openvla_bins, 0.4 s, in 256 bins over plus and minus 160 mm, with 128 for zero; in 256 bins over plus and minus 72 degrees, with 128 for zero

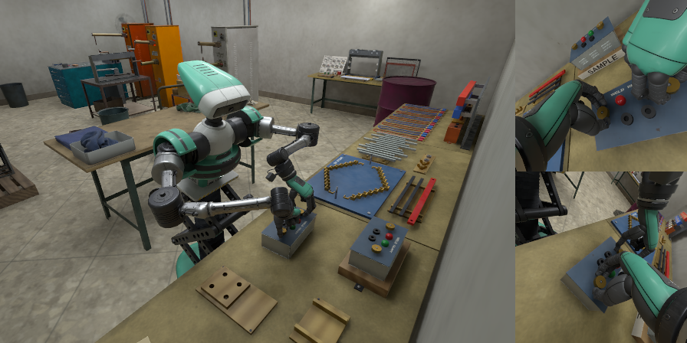R 83 203 963, 1 88 48, 31 -45 83, 24, tips 15 30 124, 24 67 126, 6 70 125, -10 40 65, -21 39 59. L 160 148 1056, 1 88 47, -89 -20 40, 24, tips 15 -27 124, 24 -66 125, 6 -65 125, -10 -41 66, -21 -39 60. Base. Camera 721, -1 -88 -48

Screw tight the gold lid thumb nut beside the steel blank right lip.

125 128 128 128 198 167 9 128 134 126 128 125 127 128 123 126 128 128 125 129 128 126 128 127 130 129 200 167 15 127 125 127 127 131 128 128 130 127 128 128 124 129 128 125 128 128 128
